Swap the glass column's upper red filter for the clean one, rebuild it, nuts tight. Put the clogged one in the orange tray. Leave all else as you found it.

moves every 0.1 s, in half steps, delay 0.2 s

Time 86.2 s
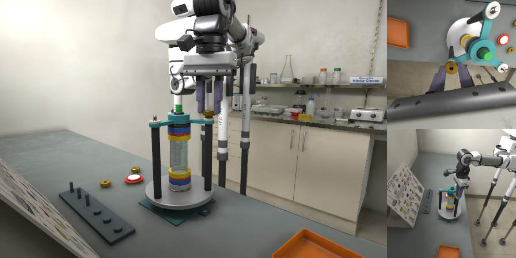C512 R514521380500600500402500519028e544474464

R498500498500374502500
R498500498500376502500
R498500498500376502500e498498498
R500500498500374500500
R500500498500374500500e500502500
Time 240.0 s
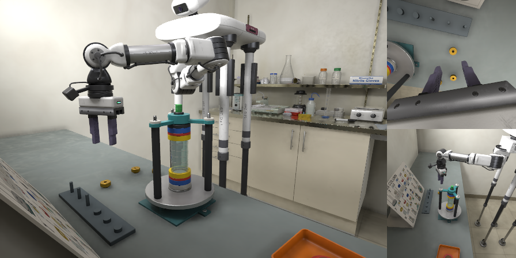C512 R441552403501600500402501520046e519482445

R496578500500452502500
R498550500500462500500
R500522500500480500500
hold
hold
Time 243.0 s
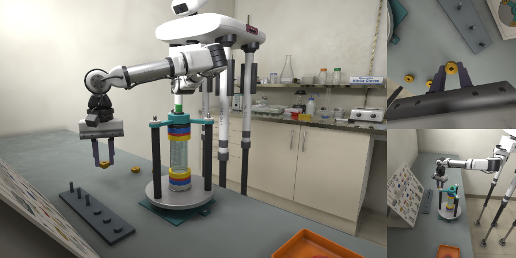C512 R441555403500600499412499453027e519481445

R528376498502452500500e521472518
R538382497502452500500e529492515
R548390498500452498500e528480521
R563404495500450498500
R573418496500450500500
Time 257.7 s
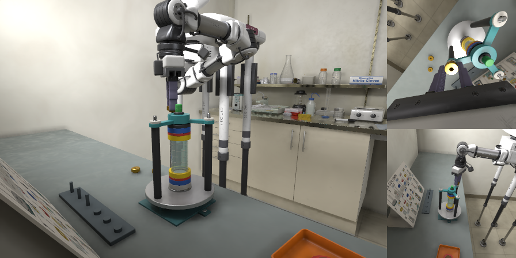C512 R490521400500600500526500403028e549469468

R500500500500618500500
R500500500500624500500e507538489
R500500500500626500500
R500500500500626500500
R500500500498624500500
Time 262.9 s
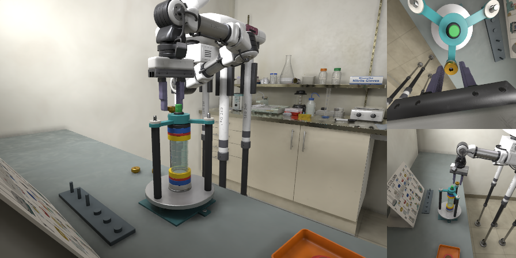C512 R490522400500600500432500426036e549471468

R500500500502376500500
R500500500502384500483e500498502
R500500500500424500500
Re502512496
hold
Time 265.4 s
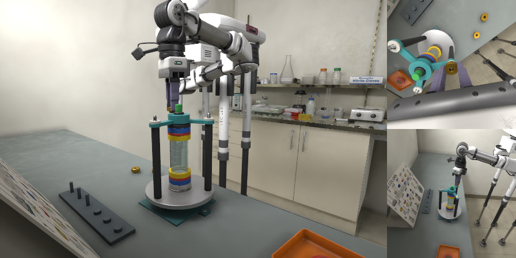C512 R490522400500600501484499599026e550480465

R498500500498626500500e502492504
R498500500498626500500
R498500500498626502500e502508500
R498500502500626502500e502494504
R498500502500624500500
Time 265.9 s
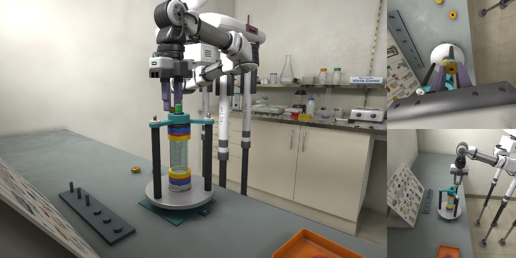C512 R490522400500600500582500558026e550481464

R500500502500624500500
R500500502500616502500
R500500502500576502500
hold
R500500502500506500500
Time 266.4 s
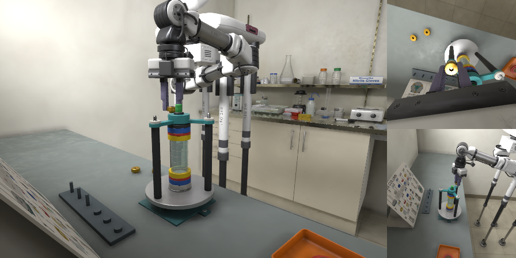C512 R490522400500600500593500464026e550484463

hold
hold
R500500502500498500510
R500500502500490500500
R500500502500450500500
R500500500500406500500
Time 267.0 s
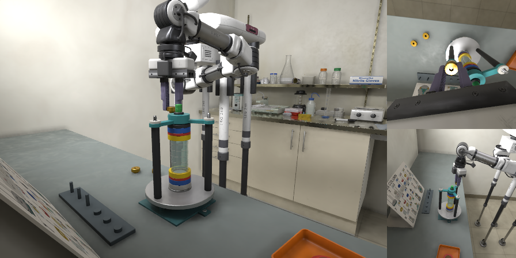C512 R490522400500600500592500462026e550484463

R500500500500384502500
R500500500500380502500e501470512
R502500500500380500500
R500500500502382500500
R500500500502382502500
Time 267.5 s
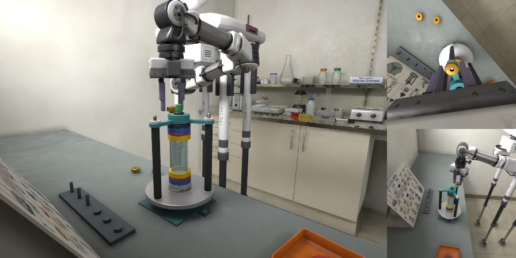C512 R490522400500600500589500546036e550477466

R500500500500380502500
R500500500500380500500
R500500500500382500500
R498500500500382500500e500496502
R500500500500380500500
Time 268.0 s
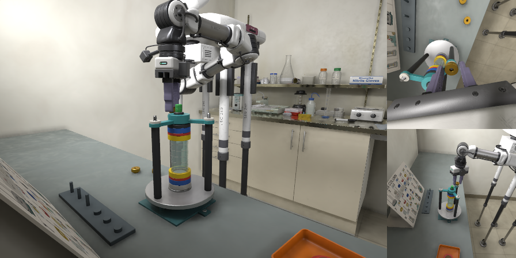C512 R490522400500600500503500600036e549470468

R500500500502380502500e502510496
R500498500500380502500
R500500500500380500500e500502500
R500500500502380500500e500504498
R498500500502382500500
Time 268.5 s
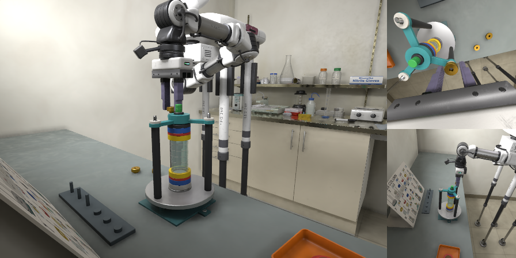C512 R490522400500600500414500551036e549470468

R500500500500382500500e500500500
R500500500500380500500e502504500
R500502500500380502500e502508498
R500498500500380500500e500502500
R500500500502382500500
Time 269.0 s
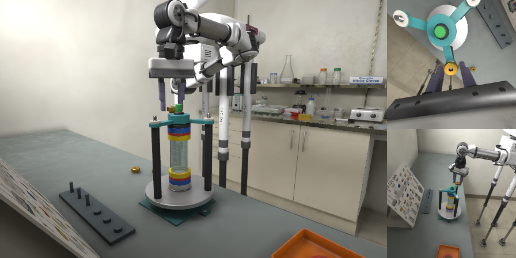C512 R490522400500600500414500449036e549471468

R500500500502382500500e500502498
R500500500500388500464e500502498
R500500500500428500500
R502500500500472500500
hold
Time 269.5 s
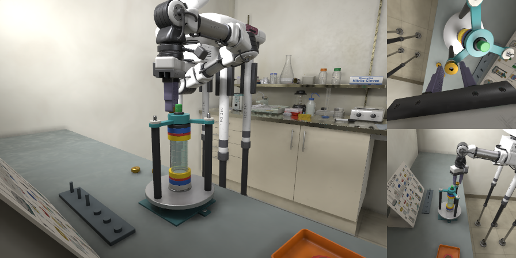C512 R490522400500600500498500400036e549471468

R500500500500508500500
R500500500500548500500
R500500500500592500500
R500500500500616500500
R500500500498620500500
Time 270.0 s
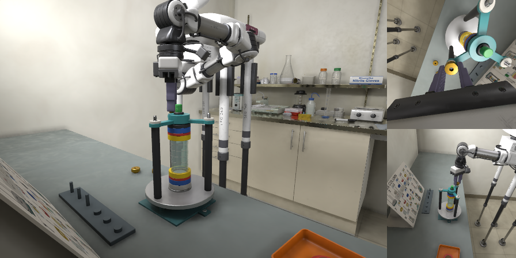C512 R490522400500600500481500402028e550473467

R500500500498622500500
R500500498498622500500
R500500498498622500500
R500500498498622500500
R500500498498622500500e502498502
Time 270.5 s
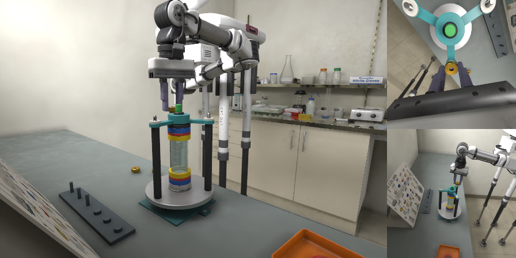C512 R490522400500600501405500470028e551480465

R500500498498620500500
R500500498498620500500
R498500498498622500500e502500502
R498500498498622500500e502494504
R498500498498618500500
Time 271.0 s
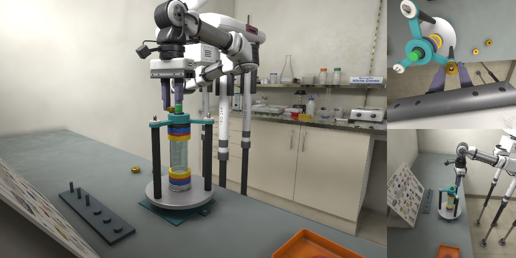C512 R490522400500600501437500578028e551481464

R498500500498600500500e500506498
R498500500498580500500e501486506
R498500500498568502500
R498500500498564502500
R498500500498564500500
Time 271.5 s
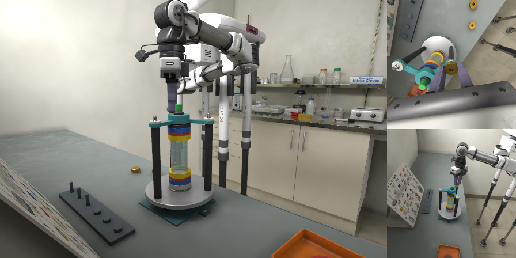C512 R491522400500600501510499599028e551480465

R498500500498566500500
R498500500498566500500
R498500500498564500500e501488506
R498500502498564502500e501476510
R498500502500566502500
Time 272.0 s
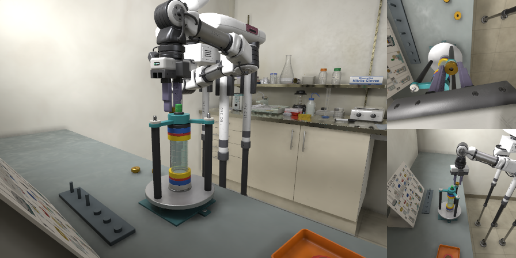C512 R490522400500600500563499577028e551482464

R498500502500566500500
R498500502500564500500
R498500502500550500500
R500500500500534500500
R500500498500524500500
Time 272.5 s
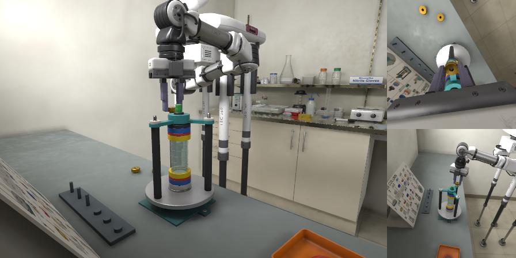C512 R490522400500600500595500532028e551482464

R500500498500522502500
R500500500500522502500e502498502
R500500500498524500500e501484506
R500500500498538500500e499480506
R500500500500554500500
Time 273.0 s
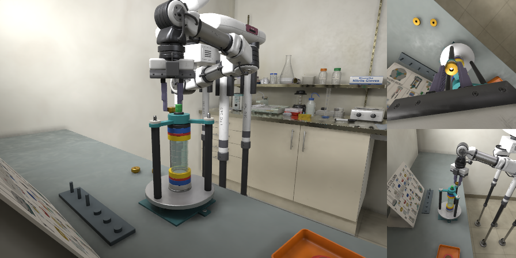C512 R490522400500600500599500511026e551481464

R500500500500490500500e500504498
hold
hold
hold
hold
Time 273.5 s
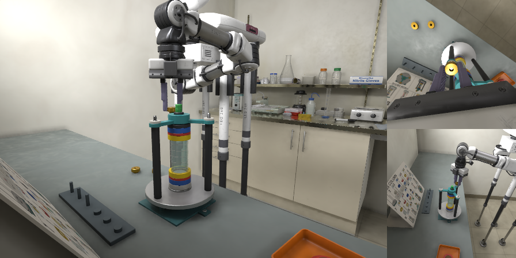C512 R490522400500600500600500504026e551481465

R500500500500508500500
R500500500500520500500
R500500500500530500500
R500500500500530500500
R500500500500522500500
hold
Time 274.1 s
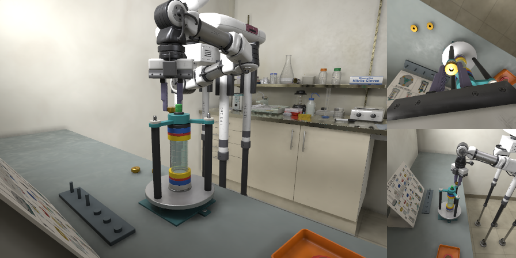C512 R490522400500600500600500492026e551482464

hold
R500500500500504500516
hold
hold
R500500500500504500500
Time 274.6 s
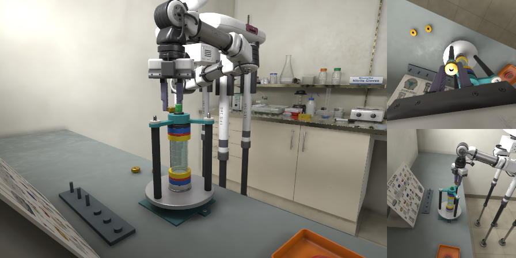C512 R490522400500600500599500487028e551482464

hold
hold
R500496500500498500504
R500478502500486500500
R495458506500470500500
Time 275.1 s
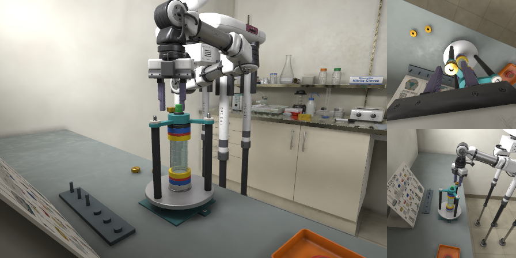C512 R490522400500600500599500486046e551482464

R478450518500444500500
R457458534500424500500
R433478554500414500500
R418498569500412500500
R415520573502410500500
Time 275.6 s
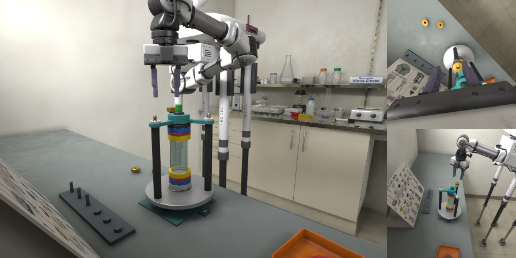C512 R482512407500600500593500537046e548473465

R422538568502410502500e483492490
R431562558500410502500e485510483
R437580551500412502500e486538471
R448596542500412502500e488540471
R457610534502410502500
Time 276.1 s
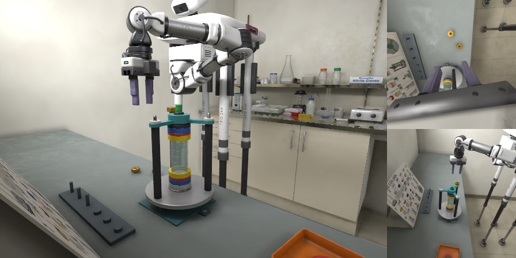C512 R463524423501600499539500592046e543472462

R470618525502410502500
R478622518500410502500
R485620511500410500500
R491614507500410500500
R496594504500412502500
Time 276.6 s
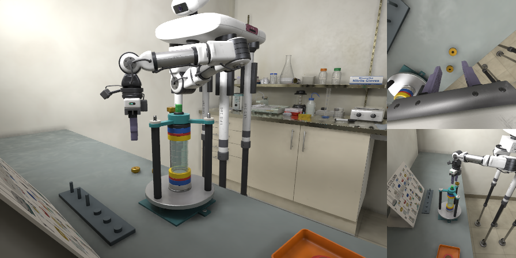C512 R455555429500600500461500592046e539479456

R498568502500418502500
R500536500500446500500
R500512500500478500500
hold
hold
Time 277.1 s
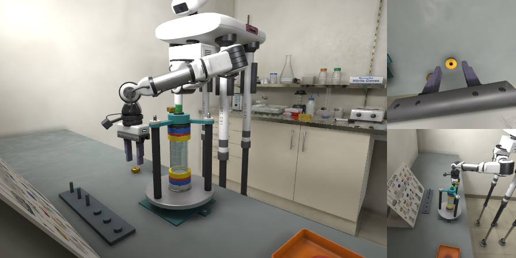C512 R454570430500600500418500557046e537484453

R502516500500502500500
R504534500500504500500
R504536500
R502526500
R500514500
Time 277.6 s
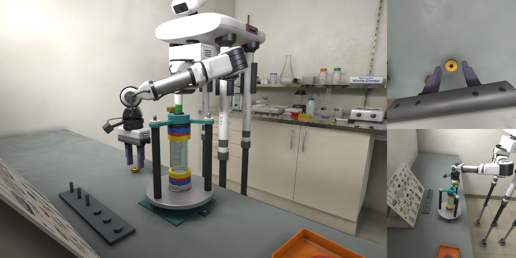C512 R455575430500600500419500559046e537486452

R500506500
hold
R500500500498500500473
hold
hold
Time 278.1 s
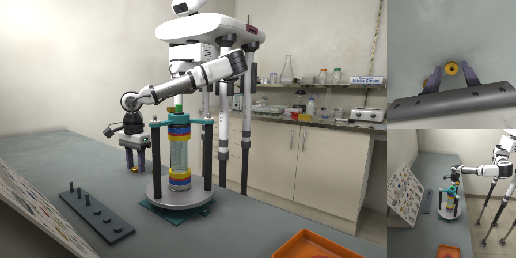C512 R455577430500600500419500558046e537487452

hold
hold
hold
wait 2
R502476498500480500500
R502448498502460500500
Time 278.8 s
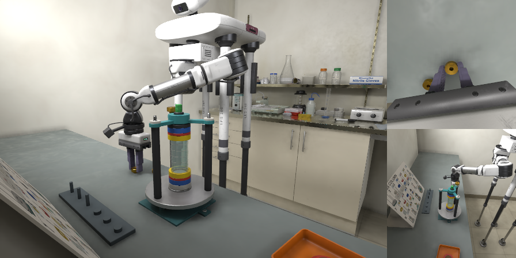C512 R455577430500600500418500558028e537487452

R502416498502444500500e509458517
R500396498500434500500e508444523
R503382494500428500500e510448525
R507376489500428500500e512462523
R512374479502428500500e513486515
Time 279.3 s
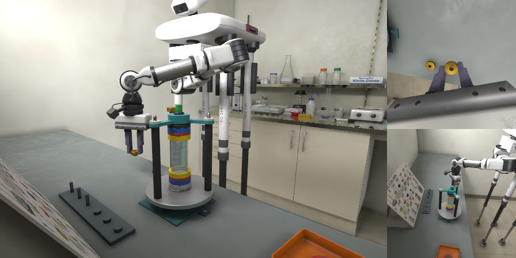C512 R455555429500600499401500512028e539476457

R515376471502428500500e509488511
R519382462502428500500e502492504
R524388450500428500500e495474508
R529404438500428500500e489462511
R534420427500428500500e483464507
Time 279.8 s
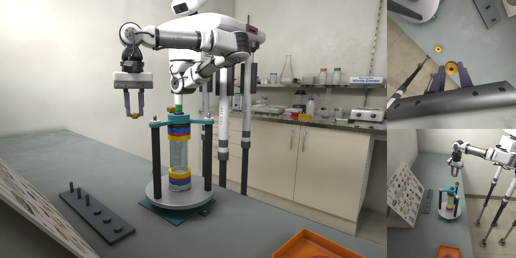C512 R460523421500600500414500450028e541471460

R539442415500428500500e483494490
R545464403500430500500e479506482
R549484394500430500500
R554496386500428500500
R554500384500428500500
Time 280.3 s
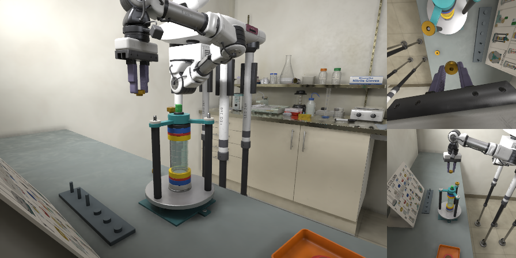C512 R470510398500600500462500408028e535468458

R552504386498428500500
R545514401498428498500
R537524421498432498500
R522534452498444498500
R510538479498458500500
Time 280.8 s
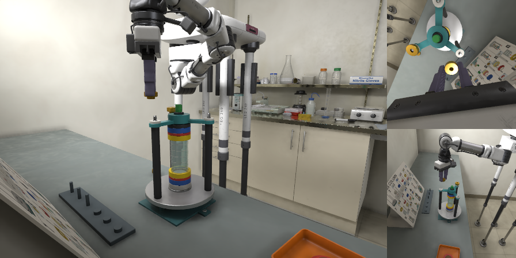C512 R483512372500600500525501403028e523470451

R503528494500476500500
hold
hold
hold
R500500500500498500500
